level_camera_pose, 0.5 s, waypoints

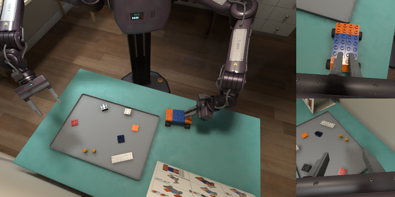R -402 604 318, 50 64 -59, -76 0 -65, 72. L 191 730 350, -61 79 5, 9 0 100, 12. Base. Camera 807, 0 86 51, 100 0 0
R399651330550564441424500435072 L548682338439579505509500600012 B500500500

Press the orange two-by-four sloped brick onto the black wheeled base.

R399651329 L549683337471596503512500599012
